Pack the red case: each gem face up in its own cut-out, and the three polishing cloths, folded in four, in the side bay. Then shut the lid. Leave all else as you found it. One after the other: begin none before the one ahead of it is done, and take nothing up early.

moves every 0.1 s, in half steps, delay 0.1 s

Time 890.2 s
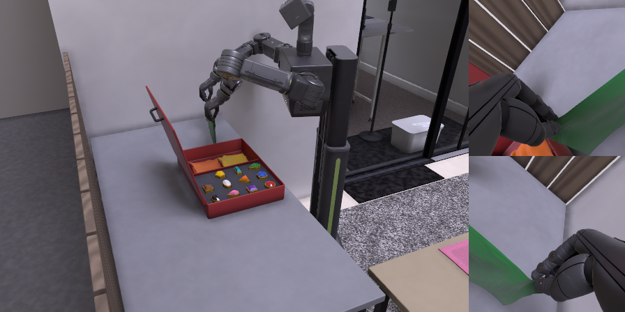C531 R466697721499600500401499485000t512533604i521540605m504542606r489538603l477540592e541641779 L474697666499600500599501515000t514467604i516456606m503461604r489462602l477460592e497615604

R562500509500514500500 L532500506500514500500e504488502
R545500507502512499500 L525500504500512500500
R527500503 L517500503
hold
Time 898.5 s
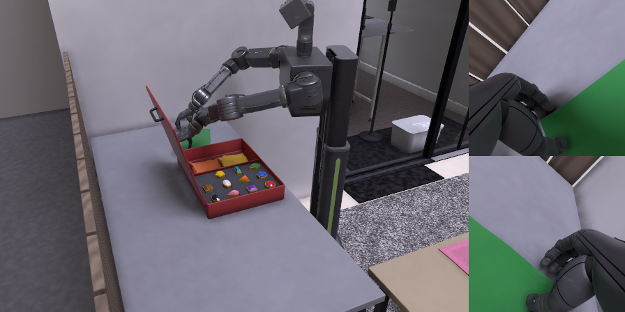C531 R432735719495600499400495492036t513514605i518563605m503563605r489563602l476566592e511655759 L436735664494600499600506508036t513485604i517437606m503437605r490437602l477435592e495659606

R480500497t501502500 L480502497
Rt500502500
Lt499500500
hold
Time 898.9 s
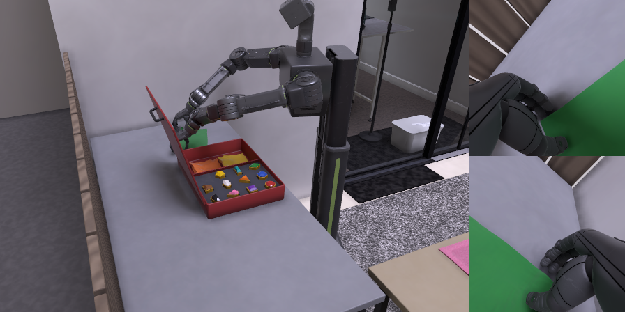C531 R428735719495600499400494492034t514516605i518563605m503563605r489563602l476566592e508655757 L433735664494600499600506508036t513485605i517437606m503437605r490437602l477435592e495660608

hold
Rt499499500 Lt500499500
hold
R502494499m500501500r500501500 L503496498r500499500l500499500
R503482500 L503482498e500500483
R504472499t500499500 L506472498e497498480
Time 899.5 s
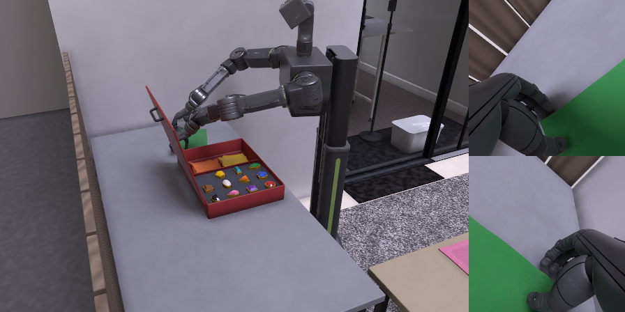C531 R428734719494600499400494492035t513516605i518563605m503563605r489564602l476566592e509655757 L433735664494600499600506508035t513485605i517437606m503437605r490436602l477434592e495660608

R509470498502502499500 L507468500
R518474497 L514474499502498499500t500501500
R528480497 L526482501
R545488497500500497500 L544488502
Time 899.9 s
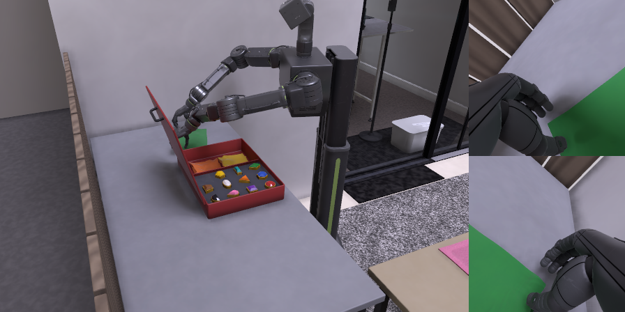C531 R430730719495600500400495493036t513515605i518563605m503564605r489564602l476566592e510653760 L434730664495600500600505508036t513485605i517437606m503437605r490436602l477434592e494659605

R565492494 L564490505500500497500
R581494495 L580492508e496486478
R590496494500500497500 L589494509e497486480
R587496493 L587498510500500497500e496480488
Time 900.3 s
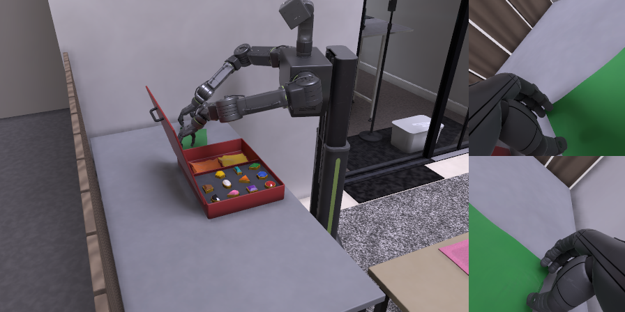C531 R440729719496600500400496493036t513515605i518563605m503564605r489564602l476566592e516652765 L444729665495600500600505508036t513485605i517437606m503437605r490436602l477434592e494657601

R575498494 L576502509e498488494
R561504495500500497500 L561508505499500496500e499494498
R548514497 L545514504e502504499
R536526498 L535524504e502510503
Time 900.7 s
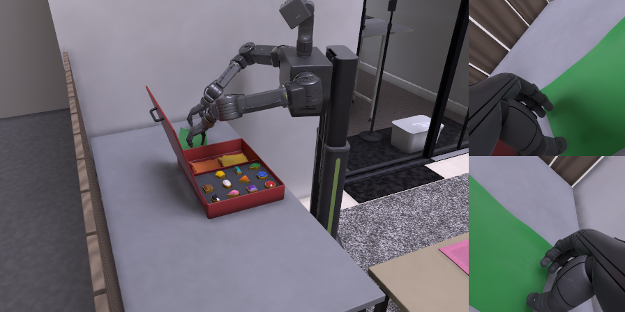C531 R451729718497600500400497493036t513515605i518563605m503564605r489564602l476566592e521652769 L455729667496600500600504508036t513485605i517437606m503437605r490436602l477434592e494656600

R526534498 L525534504e503516508
R517534500 L518534501
hold
hold
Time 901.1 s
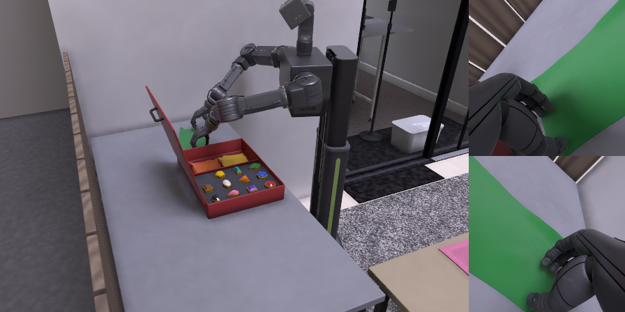C531 R454734718497600500400497493036t513515605i518563605m503564605r489564602l476566592e522654769 L458734667497600500600503508036t513485605i517437606m503437605r490436602l477434592e494659601

hold
R503502498
L502502499
hold
R502502499 L502502499
R502506499 L502506499
R502508499 L502508499
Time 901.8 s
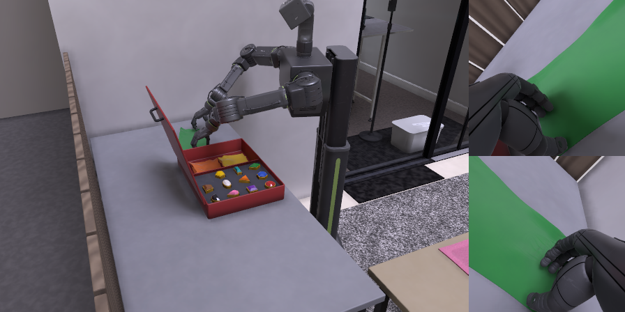C531 R454734718497600500400497493036t513515605i518563605m503564605r489564602l476566592e522655769 L458735667497600500600503508036t513485605i517437606m503437605r490436602l477434592e494659601

R502510499 L502510499
R502510499 L502510499
R502510499 L502510499
R502510499 L502510499
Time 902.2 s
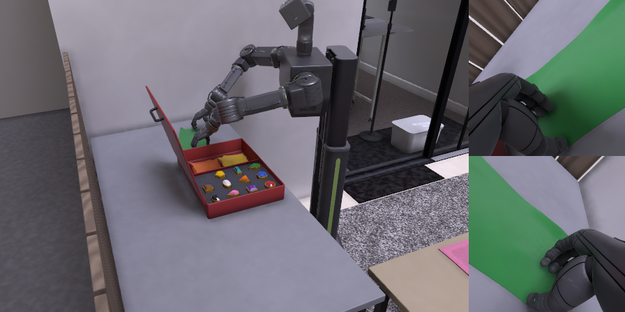C531 R454736718497600500400497493036t513515605i518563605m503564605r489564602l476566592e522655769 L458736667497600500600503508036t513485604i517437606m503437605r490436602l477434592e495660602

R502512499 L502512499
R502510499 L502510499
R500508500m501500500 Lm501500500
R500508500
hold
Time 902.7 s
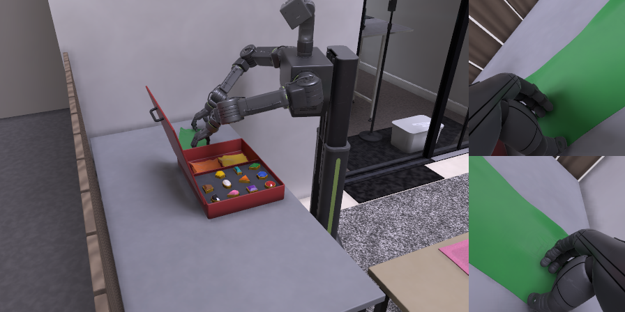C531 R454736718497600500400497493036t512515604i518563605m503564605r489564602l476566592e522655769 L458736667497600500600503508036t512485604i517437606m503437605r490436602l477434592e495660602

R500508500500500500500
Rt501500500 Lm500499500
hold
hold
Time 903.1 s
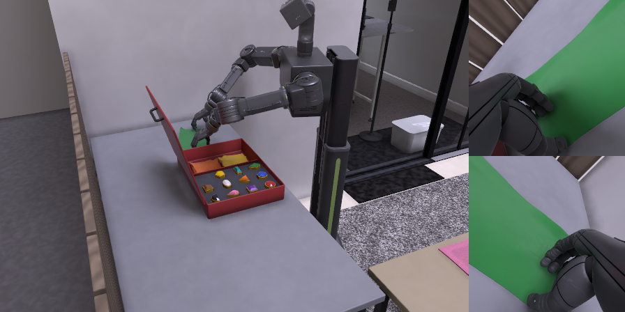C531 R454736718498600500400498493036t512515604i518563605m504563605r489564602l476566592e522655769 L458736667497600500600503508036t512485604i517437605m504436605r490436602l477434592e495660602

L500508497
Rt501505500i500495500m500495500r500495500l500494500 Lt500496500i500505500m500504500r500505500l500505500
hold
Ri500495500m500495500r500495500l500495500 Lt500496500i500506500m500505500r500505500l500505500
Rt500504500i500495500m500495500r500494500l501495500 L502510499t500496500i500506500m500504500r500505500l500505500
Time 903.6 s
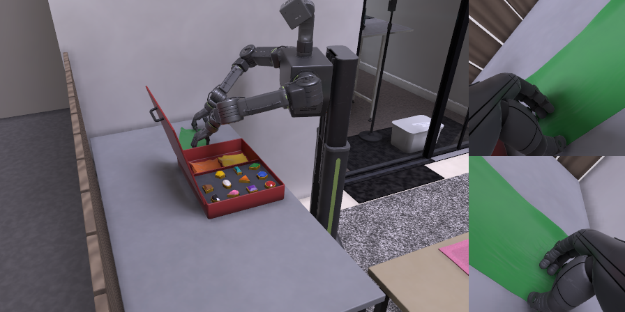C531 R454736718498600500400498493029t512517604i518559605m504559605r489559602l476560592e522655769 L458736667497600500600503508029t512483604i517441606m504440605r490441602l476439592e495660602

Rt500504500i500495500m500495500r500495500l501495500 Lt500496500i500506500m500504500r500505500l500505500
Rt500504500i500495500m500495500r500494500l500495500 Lt500496500i500506499m500504500r500505500l500505500
Rt500504500i500495500m500495500r500494500l500495500 L502508499t500496500i500506499m500504500r500505500l500505500
R503510500t500505500i500495500m500495500r500494500l500495500 Lt500496500i500506500m500504500r500505500l501505500
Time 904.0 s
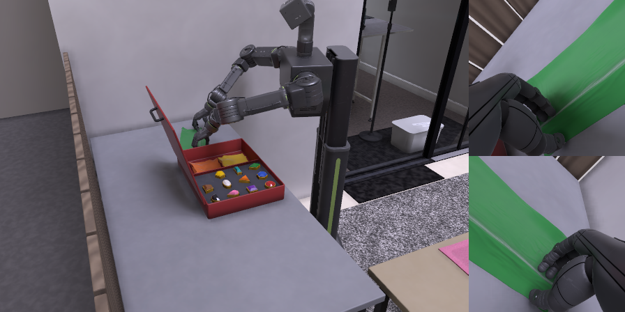C531 R454736718497600500400497493019t512520604i518553605m504552605r489552602l477554592e522655769 L458736667497600500600503508020t512479604i517448605m504446605r490447602l476446592e495660602

Rt500505500i500494500m500495500r500494500l500495500 L502510499t500496500m500504500r500505500l501505500
R503508500t500505500i500494500m500495500r500494500l500495500 Lt500495500i500505500m499504500r500506500l500505500
Rt500505500i500494500m500495500r500494500l500495500 L502510499t500495500i500506500m499504500r500506500l500505500
R503510500t500506500i500494500m500495500r500494500l500495500 Lt500495500i500506500m500504500r500506500l500505500
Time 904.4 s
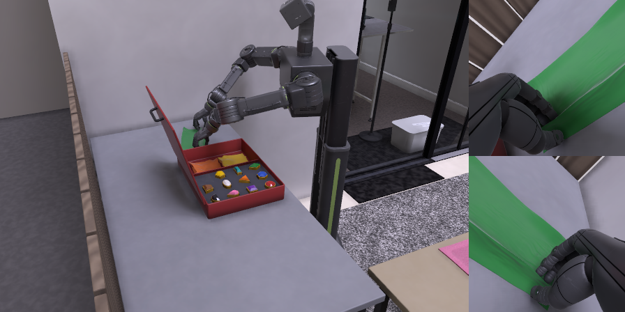C531 R454736718497600500400497493009t512525605i518547606m504546605r489544603l477547592e522655769 L458736667497600500600503508011t512476605i517453606m503451605r490454603l477452592e495660602

Rt500506500i500493499m500495500r500494500l500495500 Lt500494500i500507499m500504500r500506500l500505500
Rt500506500i500493498m500495500l500495500 L502510499t500494500i500501499m500505500r500506500l500505500
Rt500507500m500495500l500496500 Lt500493499m500504500l500505500
R503510500t501505499m500499500 Lt501492499i500498500m500505500
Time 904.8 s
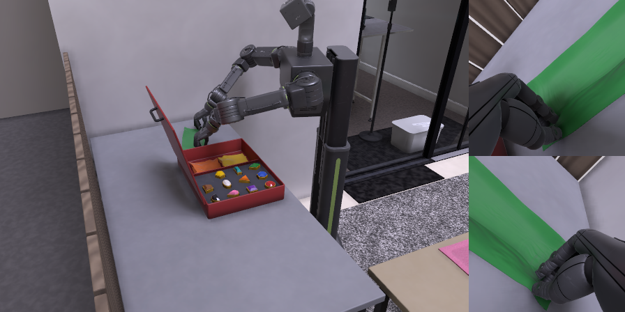C531 R454736718497600500400497493001t512528605i518542605m504542606r489539603l476542592e522655769 L458736667497600500600503508002t512472605i517458605m503456605r489460603l476457592e495660602

Rt501512496i499493497m500497498 Lm500505500
Rt502517495i498491497m500495498 Lt500498499m500505500
Rm500495498 Lt501492498i500506498m500501499
Lt501487496i500508497m501502498
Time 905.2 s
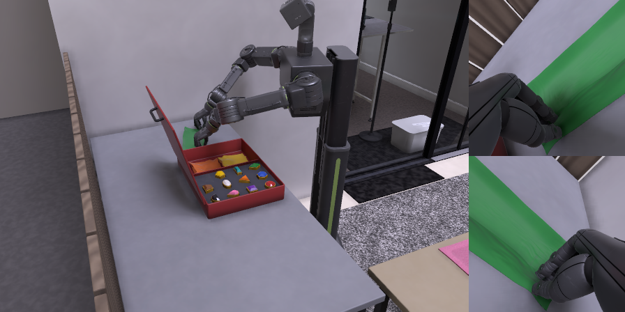C531 R454736718497600500400497493000t512529606i518541605m503541606r489539603l476540592e522655769 L458736667497600500600503508000t512472605i517458605m503460605r490462603l477460592e495660602

Rt502516495 Lt501484495i499509496
hold
hold
R501504502t502517494i499490496 L499502498t502484495m500504498
R501496502500498500500t502519493i499489495m501494497 L499494498500502497500t502482494i500511496m500505498
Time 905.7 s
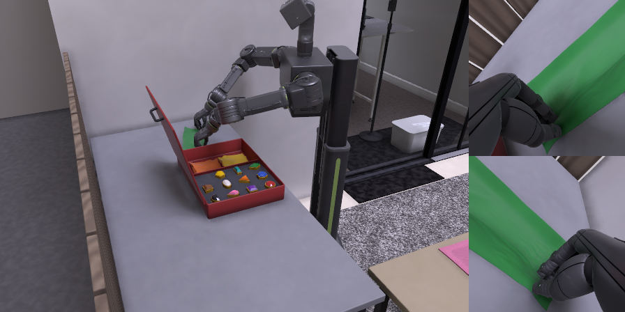C531 R454736718497600500400497493000t512529606i517542605m503541606r489539603l476540592e522655769 L458736667497600500600503508000t512470605i517458605m504458605r490462603l477460592e495660602

R498488501t502520493i499488495 L496486498
R497480500 L496480498
R492474499500500500500 L490474497500500500500t501481493
R486472498 L485472496
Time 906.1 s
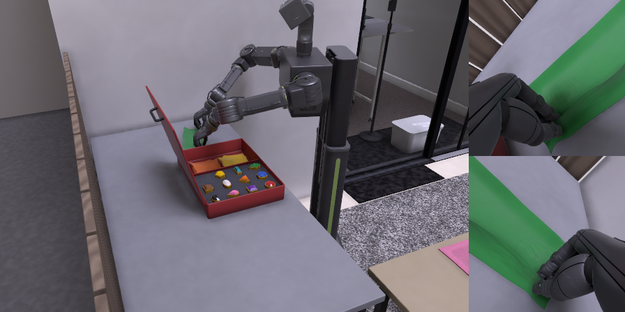C531 R453734718497600500400497492000t512529606i517540605m504542606r489539603l476540592e522654769 L457734667499600500600501507000t513470605i520460605m503457606r489461603l477460592e494659601

R479472495 L478470497
R475472496 L475472496
R480478497 L480478497
hold
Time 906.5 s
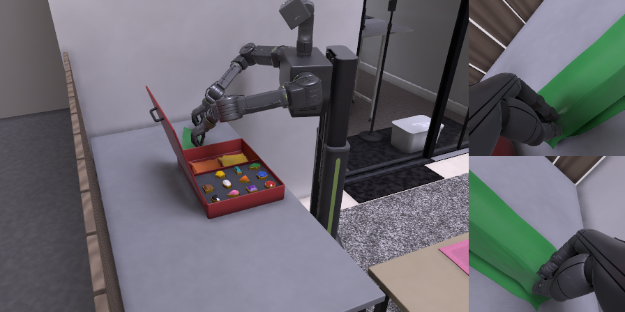C531 R450730718498600500400498492000t512529606i517540605m504542606r489539603l476540592e521652769 L454729667498600500600502508000t513470605i520460605m503457606r489461603l477460592e494656600

R496494498
L499500498
hold
hold
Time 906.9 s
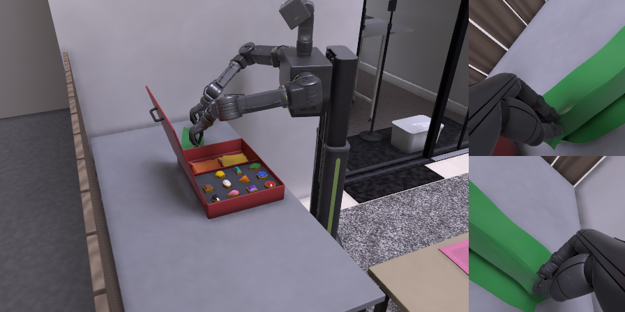C531 R449728718498600500400498492000t512529606i517540605m504542607r489539603l476540592e521652769 L453728667498600500600502508000t513470605i520460605m503457606r489461603l477460592e494656600

hold
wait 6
R509508498 L507510500501500502500
R514516499 L512518499
R517524500498500501500 L514526499500500503500e502508506
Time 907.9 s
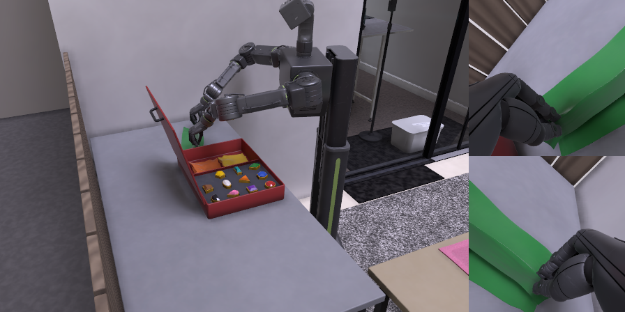C531 R449729718498600500400498492000t512530606i517540605m504542607r489539603l476540592e521653769 L453729667498600500600502508000t513470605i520460605m503457606r489461603l477460592e494656600

R514526499 L512526499
R512524499 L509526498500500503500
R509524498 L506524498
R504522499 L504522499
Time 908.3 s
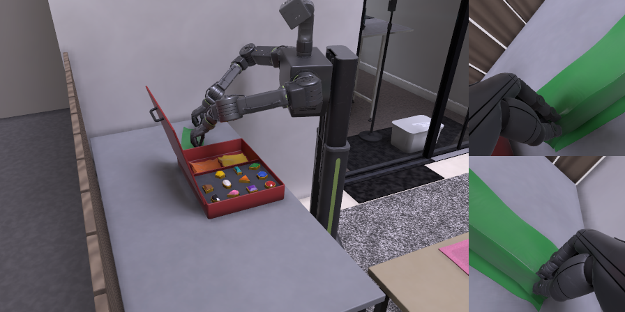C531 R451732718497600499400497492000t512530606i517540605m504542607r489539603l476540592e522654769 L454732667497600500600503508000t513470605i520460605m503457606r489461603l477460592e494658601

R504520499 L503520500
hold
R502508499 L502508499
hold
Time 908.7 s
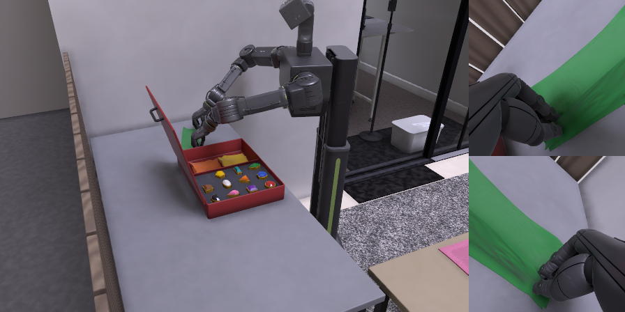C531 R452735718497600499400497492000t512530606i517540605m504542607r489539603l476540592e521655768 L455735667497600500600503508000t513470605i520460605m503457606r489461603l477460592e495660602

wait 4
L502504499
R502502499
R502504499
L502504499
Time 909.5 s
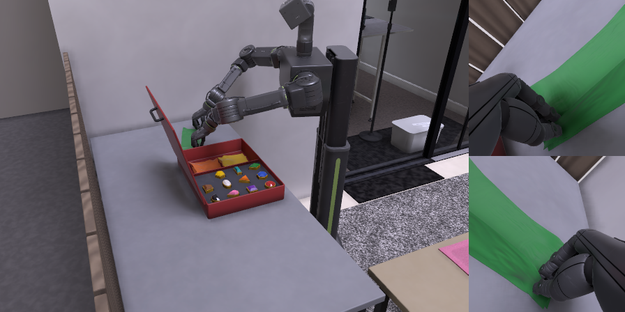C531 R452735718497600499400497492000t512530606i517540605m504542607r489539603l476540592e521656768 L455735667497600500600503508000t513470605i520460605m503457606r489461603l477460592e495660602

R502504499
hold
L502504499
R502504499
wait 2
Rt503518494i499492497m499495497r500501500l500501500 Lt501483494i496508496m501505497r500499500l500499500
Rt502510496i500499499m499500498r500506500l499505500 Lt500491497i497502499m500500499r500494500l499495500
Rt501501499i501509502m500506499r500510500l501508500 Lt500500499i499492501m500494499r500491500l499487501
Rt501498499i501510501m500508499r500513501l500511500 Lt500503499i500491500m500492499r500490500l500490500
